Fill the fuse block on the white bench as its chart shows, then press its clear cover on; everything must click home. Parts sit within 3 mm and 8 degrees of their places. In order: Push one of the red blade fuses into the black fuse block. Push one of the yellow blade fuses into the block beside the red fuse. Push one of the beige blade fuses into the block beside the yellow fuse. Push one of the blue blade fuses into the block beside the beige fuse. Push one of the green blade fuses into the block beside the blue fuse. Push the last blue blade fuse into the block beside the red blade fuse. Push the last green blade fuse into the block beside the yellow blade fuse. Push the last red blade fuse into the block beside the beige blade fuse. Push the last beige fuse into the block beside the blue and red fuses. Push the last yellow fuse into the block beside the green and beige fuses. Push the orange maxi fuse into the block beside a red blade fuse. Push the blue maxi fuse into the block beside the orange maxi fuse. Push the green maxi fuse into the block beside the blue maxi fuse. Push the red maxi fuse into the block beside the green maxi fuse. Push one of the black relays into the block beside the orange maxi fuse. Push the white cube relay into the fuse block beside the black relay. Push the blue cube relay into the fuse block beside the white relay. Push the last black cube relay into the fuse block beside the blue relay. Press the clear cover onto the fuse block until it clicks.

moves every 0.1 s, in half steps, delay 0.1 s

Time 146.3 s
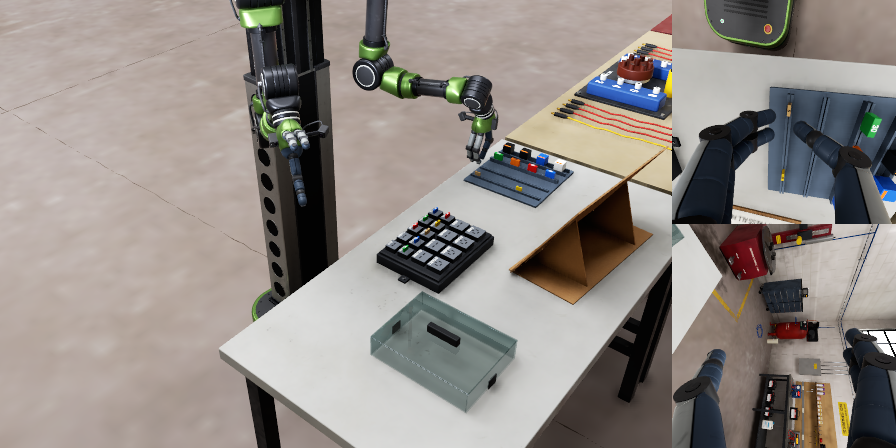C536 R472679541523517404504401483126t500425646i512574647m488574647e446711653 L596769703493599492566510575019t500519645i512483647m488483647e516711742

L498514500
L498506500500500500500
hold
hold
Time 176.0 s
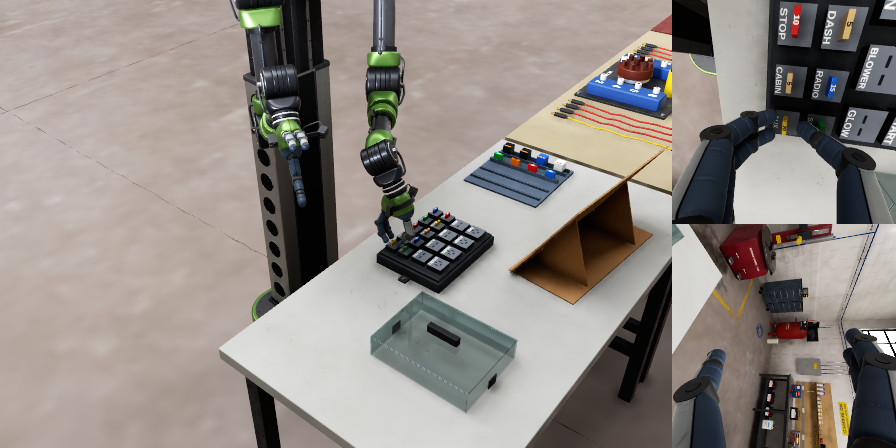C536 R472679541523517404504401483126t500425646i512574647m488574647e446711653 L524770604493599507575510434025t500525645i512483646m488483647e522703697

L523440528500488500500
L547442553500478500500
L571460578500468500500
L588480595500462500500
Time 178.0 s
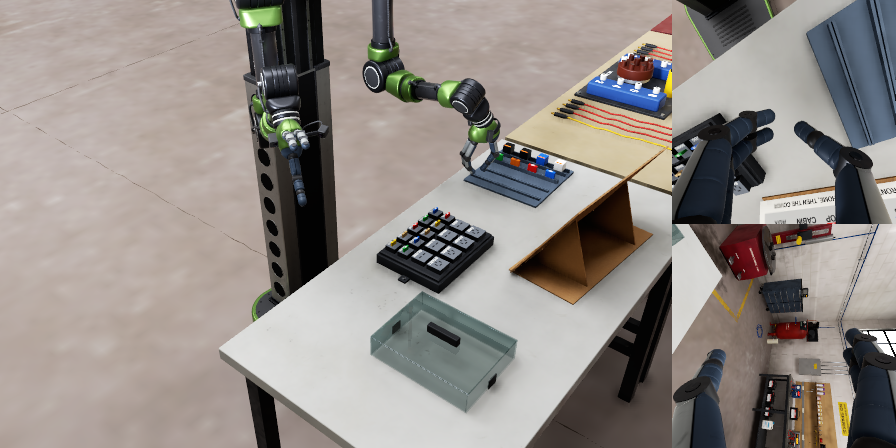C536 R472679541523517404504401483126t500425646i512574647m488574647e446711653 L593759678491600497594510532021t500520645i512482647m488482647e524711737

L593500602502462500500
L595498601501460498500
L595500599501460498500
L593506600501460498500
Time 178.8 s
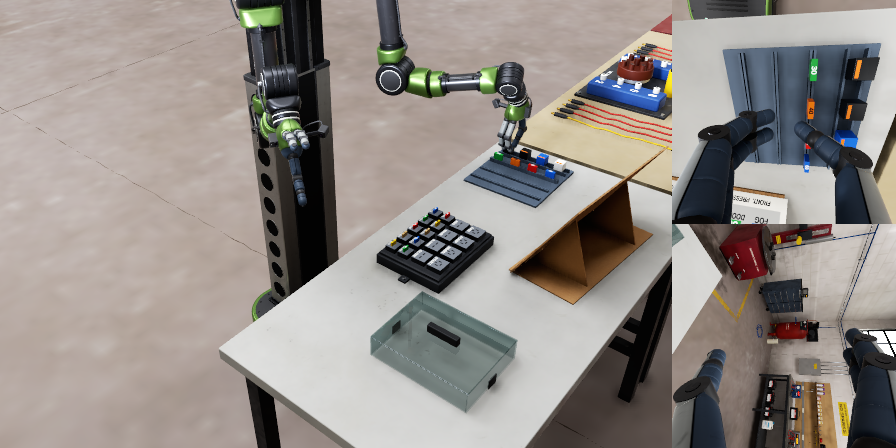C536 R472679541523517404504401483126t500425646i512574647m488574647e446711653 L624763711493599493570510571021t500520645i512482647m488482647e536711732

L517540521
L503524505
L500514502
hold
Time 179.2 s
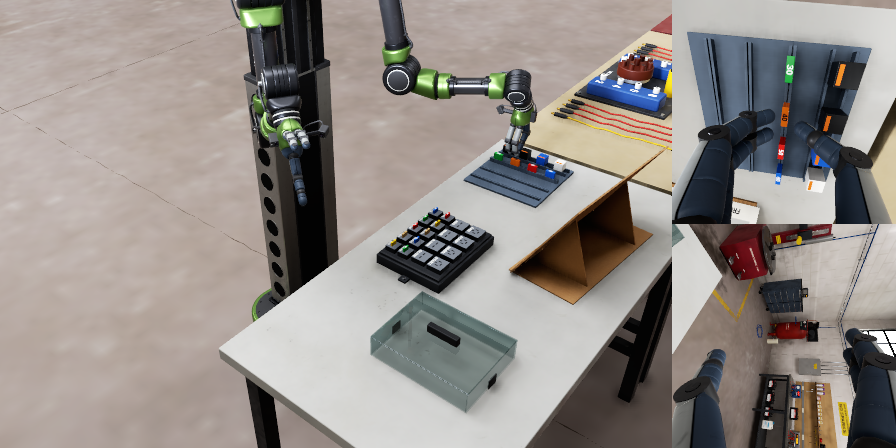C536 R472679541523517404504401483126t500425646i512574647m488574647e446711653 L627769715494600493565509575021t500520645i512482647m488482647e537711732

hold
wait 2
L498498500
hold
L496498499
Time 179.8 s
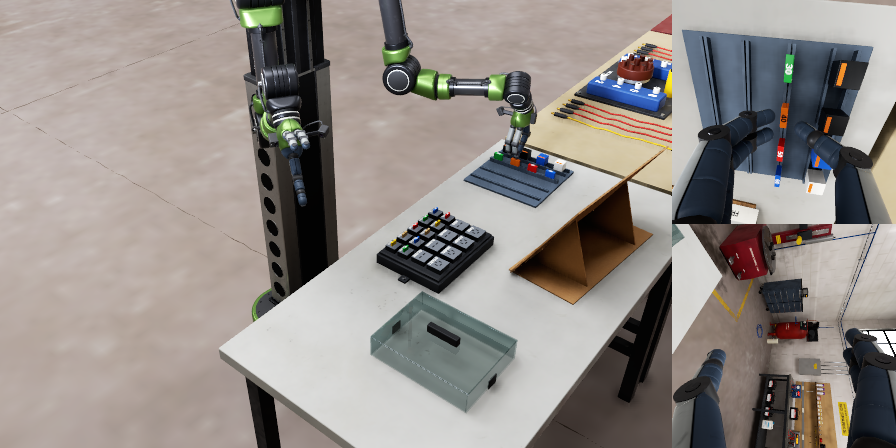C536 R472679541523517404504401483126t500425646i512574647m488574647e446711653 L628770715494600493565509575021t500520645i512482647m488482647e537711732

hold
hold
hold
L498516500
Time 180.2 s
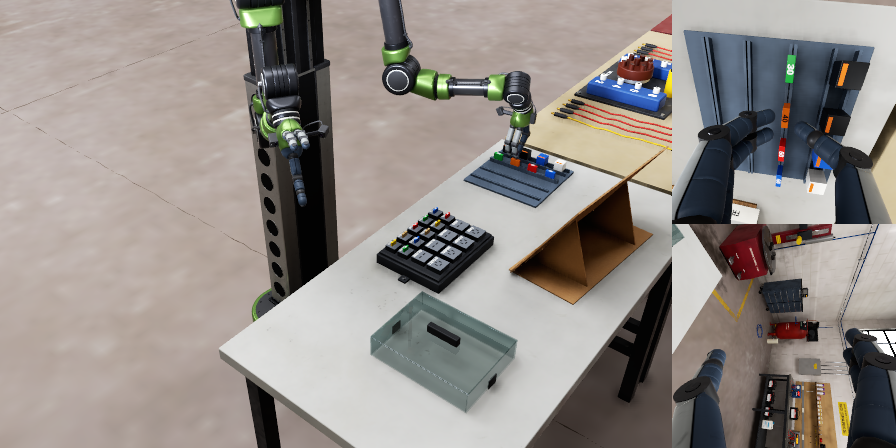C536 R472679541523517404504401483126t500425646i512574647m488574647e446711653 L627770714494600493565509575021t500520645i512482647m488482647e537711732

L500532500
L500538500
L500532500
L500522500
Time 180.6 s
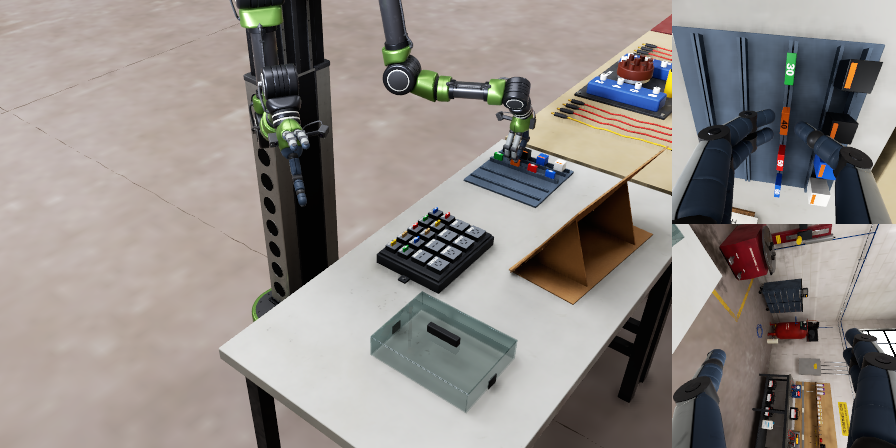C536 R472679541523517404504401483126t500425646i512574647m488574647e446711653 L627775714494600493565509575021t500520645i512482647m488482647e538710732

L499514502
hold
hold
hold
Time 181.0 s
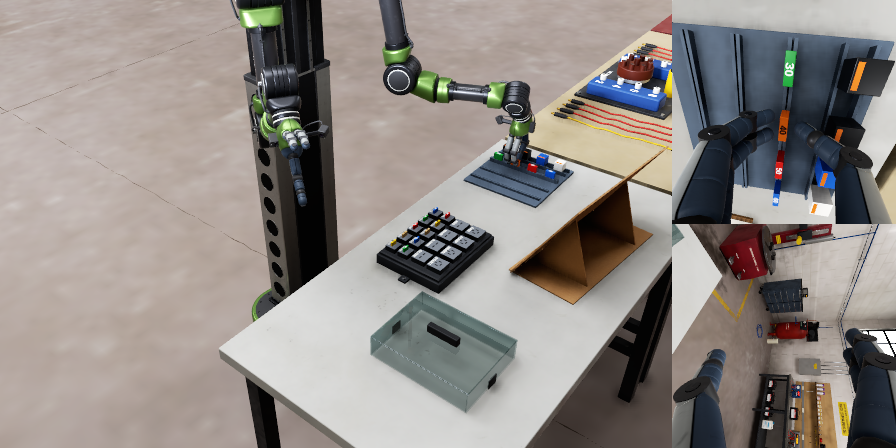C536 R472679541523517404504401483126t500425646i512574647m488574647e446711653 L627777714494600493565509575021t500520645i512482647m488482647e538710732

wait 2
Lt500495500i500505500m500505500
hold
Lt500495500i500505500m500505500
Lt500495500i500505500m500505500
Lt500495500i500505500m500505500
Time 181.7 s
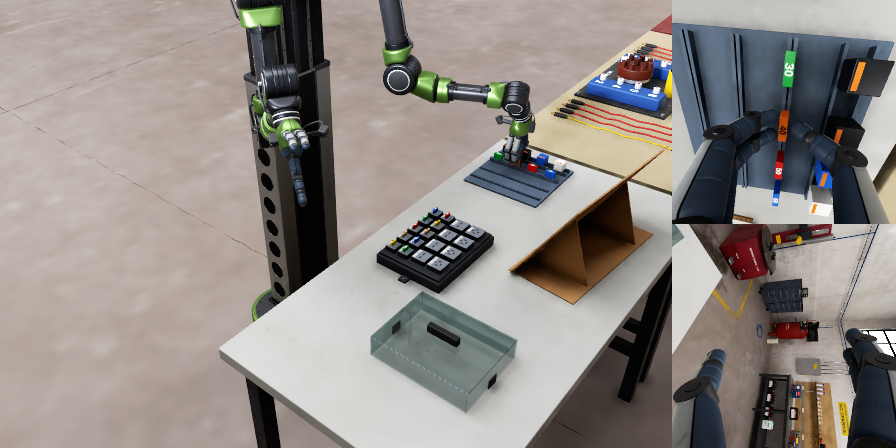C536 R472679541523517404504401483126t500425646i512574647m488574647e446711653 L627777714494600493565509575011t500515645i512487647m488486647e538710732

Lt500495500i500505500m500505500
Lt500499500i500501500m500501500
Lt500491495i500508496m500508496
Lt500481490i500515493m500515493
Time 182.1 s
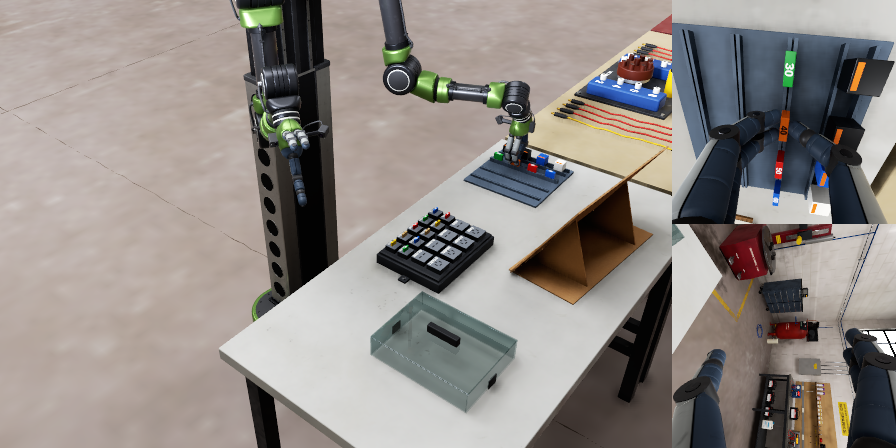C536 R472679541523517404504401483126t500425646i512574647m488574647e446711653 L627777714494600493565509575005t500512646i512490647m488489647e538710732

Lt500475486i500520490m500520490
L500480500500502500500
L500446500500506500500t500477487
L494414493500518500500i500520490m500520490
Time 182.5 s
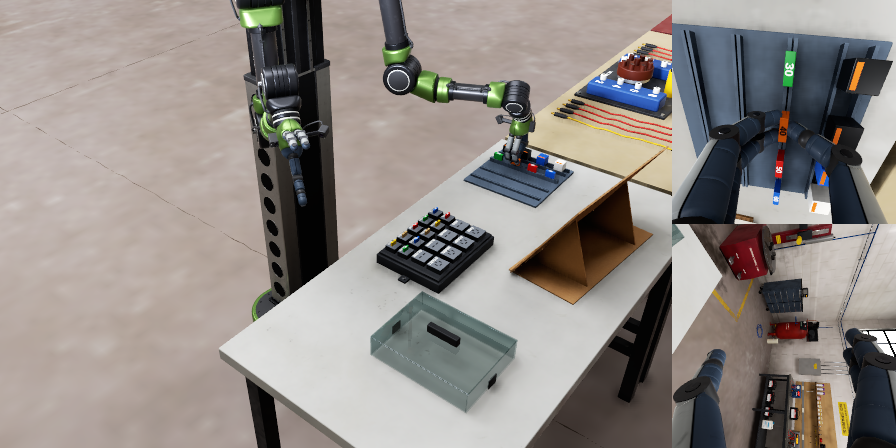C536 R472679541523517404504401483126t500425646i512574647m488574647e446711653 L628774714494600494566509575002t500510644i512490646m488490646e537711732

L485398479500530500500
L469406456500542500500
L453428431500546500500
L443454413500548500500
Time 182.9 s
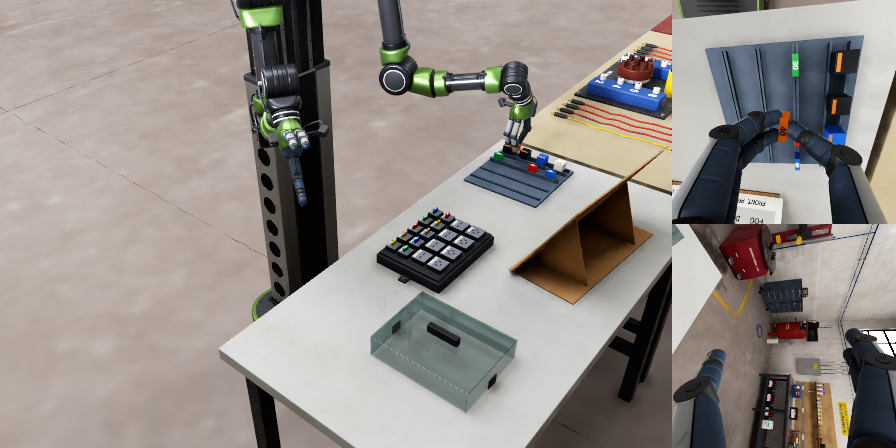C536 R472679541522517404504401483126t500425646i512574647m488574647e446711653 L624758708493600495580508559002t500510644i512490646m488490646e534711733

L436476402500548500500
L433488398500548500500
L433496396498546500500
L433498396498546500500
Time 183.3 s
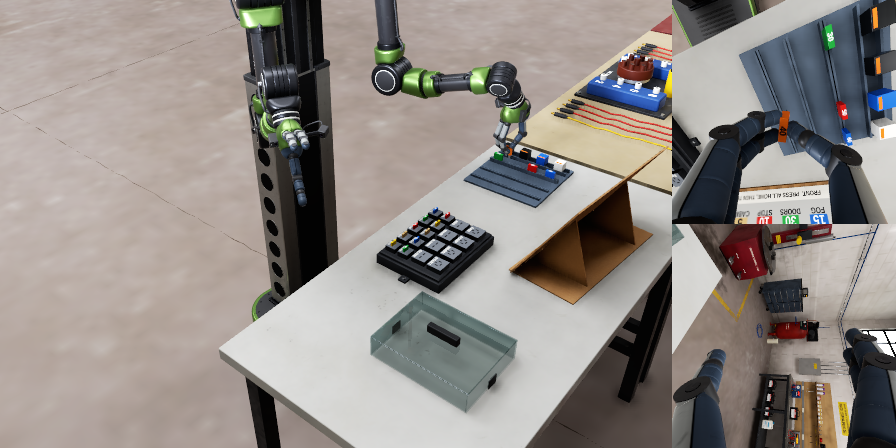C536 R472679541522517404504401483126t500425646i512574647m488574647e446711653 L613755690492600498594508534002t500510644i512490646m488490646e529711733

L433500396498546500500
L433500398498548500500
L433500398498548500500
L433498398499548502500
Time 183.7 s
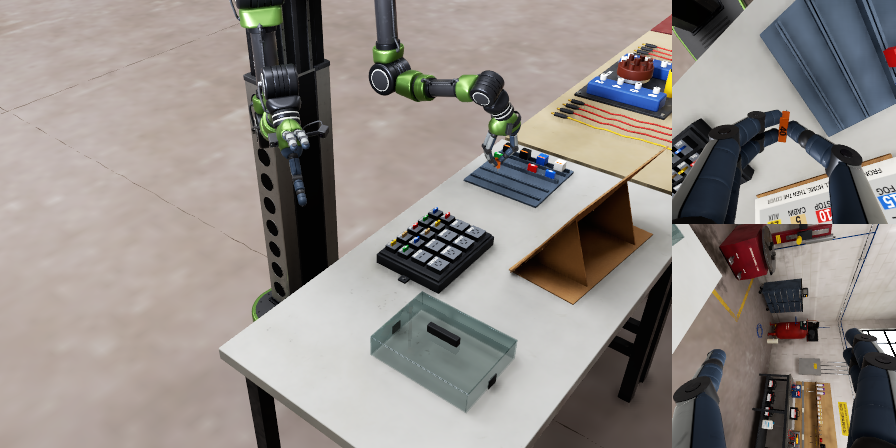C536 R472679541522517404504401483126t500425646i512574647m488574647e446711653 L601755672492600500599508506002t500510644i512490646m488490646e529711733

L435498396499548502500
L435498396498548500500
L433500396498546500500
L433500396498546500500
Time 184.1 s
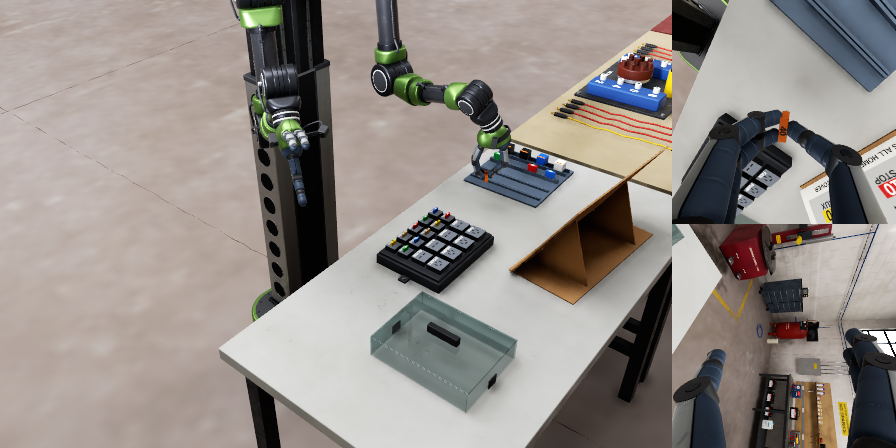C536 R472679541522517404504401483126t500425646i512574647m488574647e446711653 L590755654492600503597508478002t500510644i512490646m488490646e530711728

L433500398498546500500
L433500398498548500500t500478488
L433504398499548502500
L439514405499546502500
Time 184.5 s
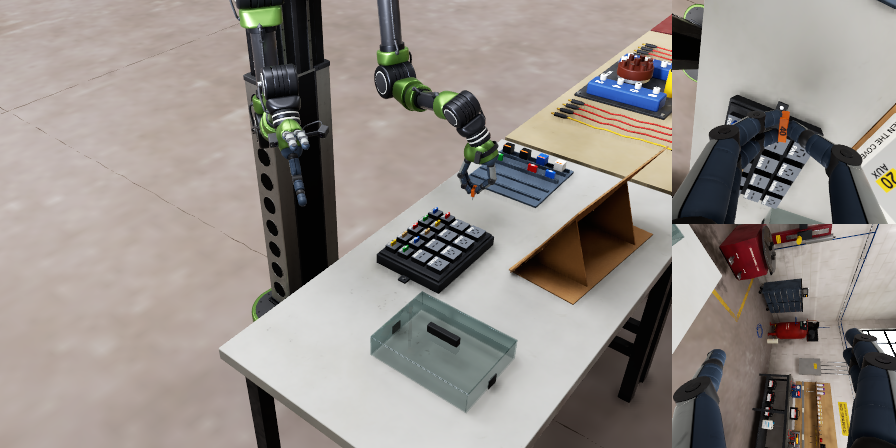C536 R472679541522517404504401483126t500425646i512574647m488574647e446711653 L579756636493600505587508452002t500510644i512490646m488490646e532710720

L446532416498542500500
L459540440498532500500
L476540469498518500500
L491528490
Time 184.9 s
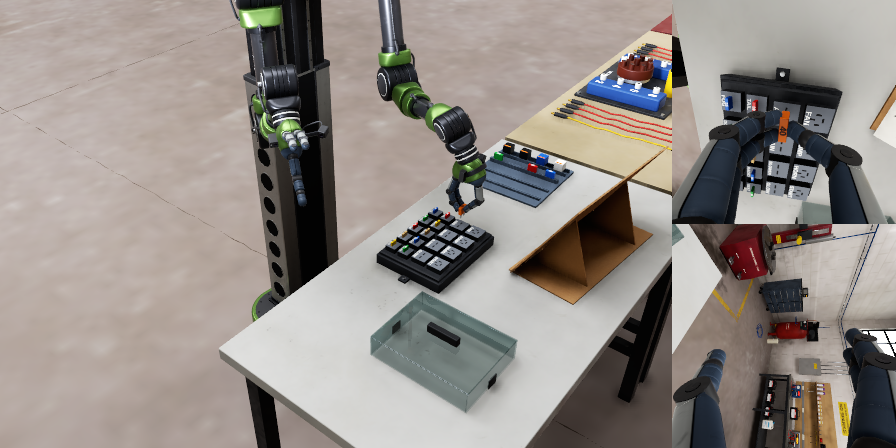C536 R472679541523517404504401483126t500425646i512574647m488574647e446711653 L571762624494600506575509435002t500510644i512490646m488490646e533708714

L499518502
L501510504
hold
L500500502
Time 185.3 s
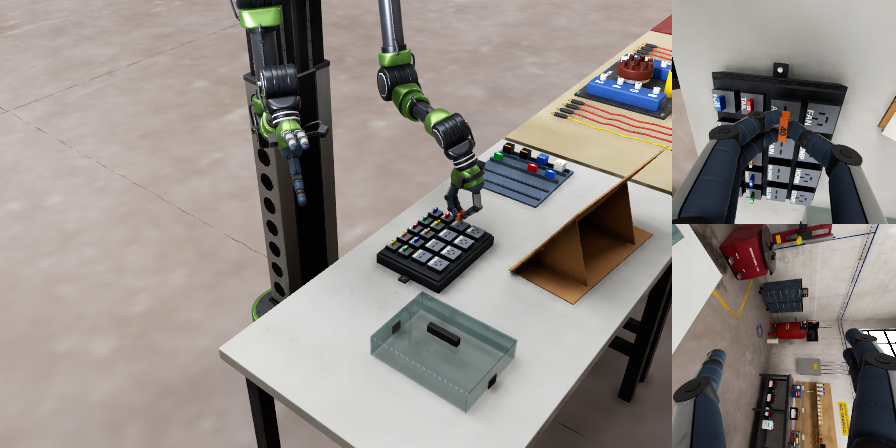C536 R472679541523517404504401483126t500425646i512574647m488574647e446711653 L571764624494600506575509434002t500510644i512490646m488490646e533708714

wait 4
L501500504
hold
hold
L501498504t500479489i500521489
hold
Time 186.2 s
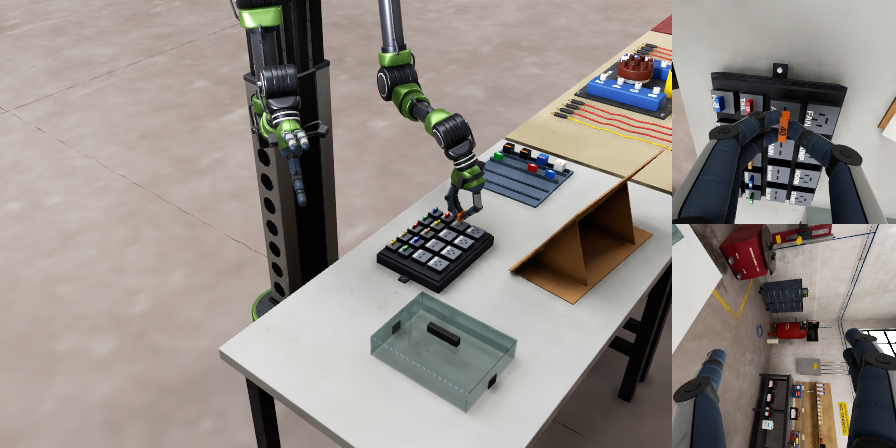C536 R472679541523517404504401483126t500425646i512574647m488574647e446711653 L571764624494600506575508434002t500510644i512490646m488490646e533708714

hold
L499502502502500501500
L496504501505500503500
L496506501
L497508503
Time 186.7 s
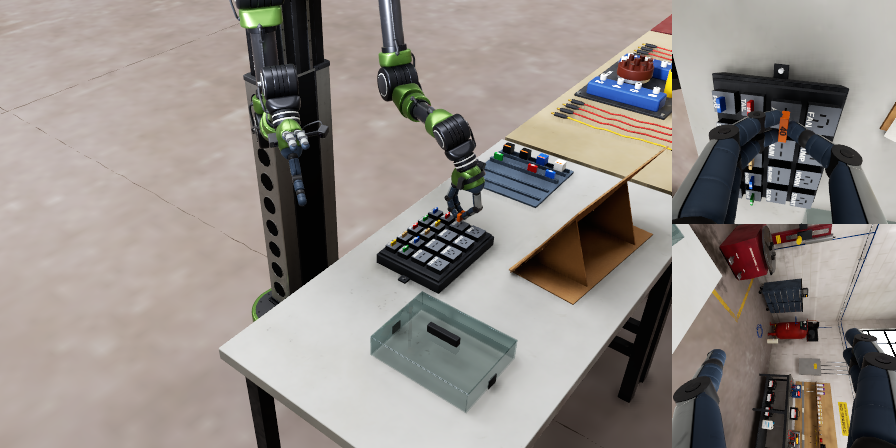C536 R472679541523517404504401483126t500425646i512574647m488574647e446711653 L571765624493599508575511434002t500510644i512490646m488490646e533708713

L499510502500500502500
L499510502
L500508502
hold
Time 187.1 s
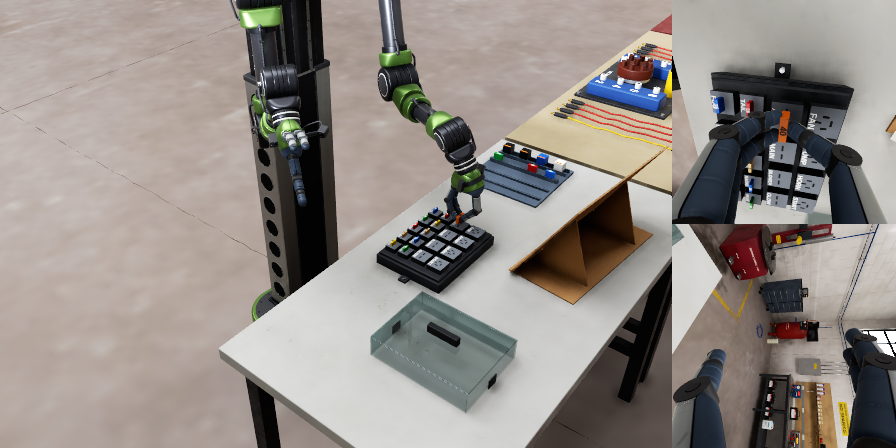C536 R472679541523517404504401483126t500425646i512574647m488574647e446711653 L571767624492599508575511435002t500510644i512490646m488490646e533708713

hold
hold
L499512504
L499522504
L497530507
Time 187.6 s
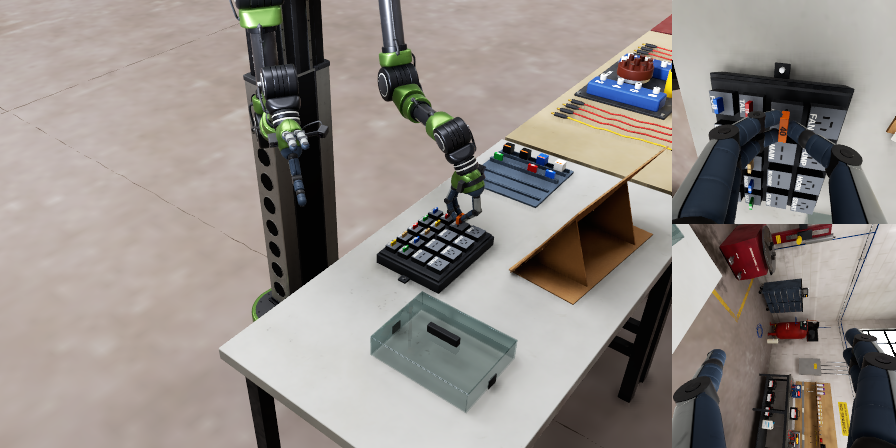C536 R472679541523517404504401483126t500425646i512574647m488574647e446711653 L571768624492599508575511434002t500510644i512490646m488490646e533708713

L497530507
L497528507
L497522507
Lt500478488i500519491
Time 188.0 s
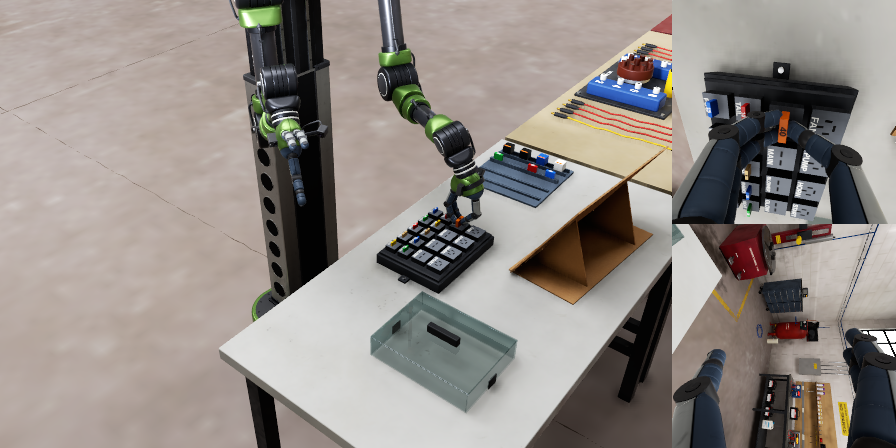C536 R472679541523517404504401483126t500425646i512574647m488574647e446711653 L571770624492599507575511434002t500510644i512490646m488490646e533708713

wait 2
L497512507t500489495i500510496m500510496
L499506504500500500500t500501500i500501500m500501500
L499502502t500502500i500499500m500499500
L500498502t500503500i500498500m500498500
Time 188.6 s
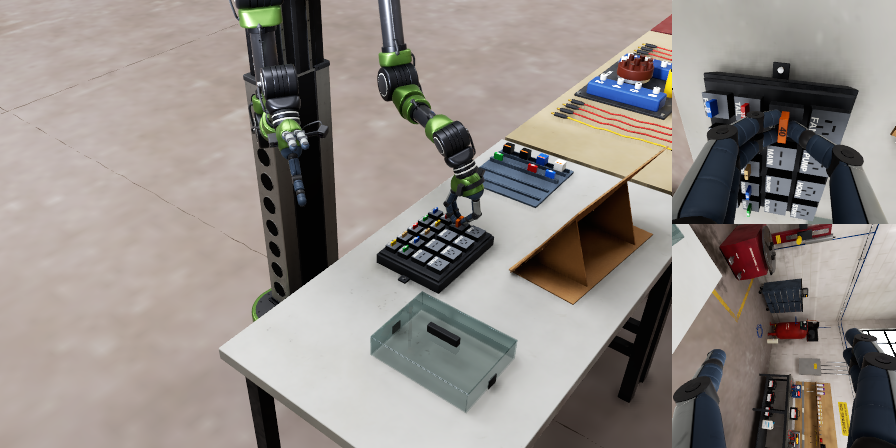C536 R472679541523517404504401483126t500425646i512574647m488574647e446711653 L571770624492599507575511434005t500511644i512489646m488489646e533708713

L500494502t500503500i500497500m500497500
L501486504t500506501i500495500m500494500
L507462511500494500500i500495500
L517442519500488500500t500504501
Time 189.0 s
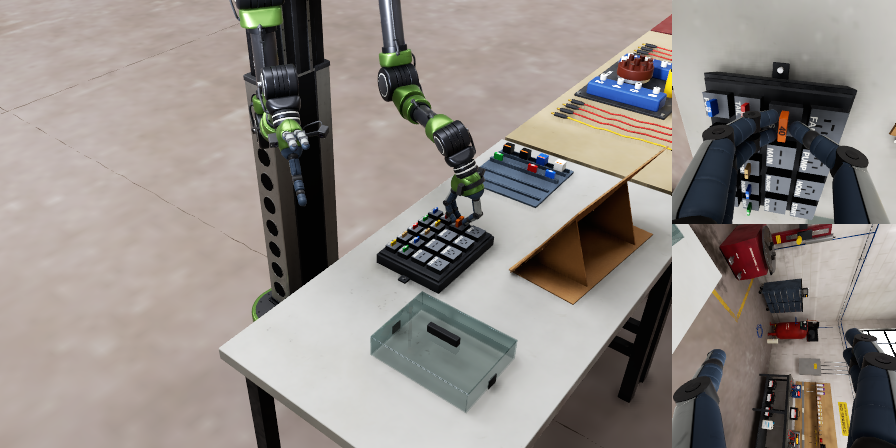C536 R472679541523517404504401483126t500425646i512574647m488574647e446711653 L571768624492599507575511435016t500517644i512484646m488483646e533708713

L540440538500474500500t500503501
L563458557500464500500
L578478572500456500500
L585488577500454498500
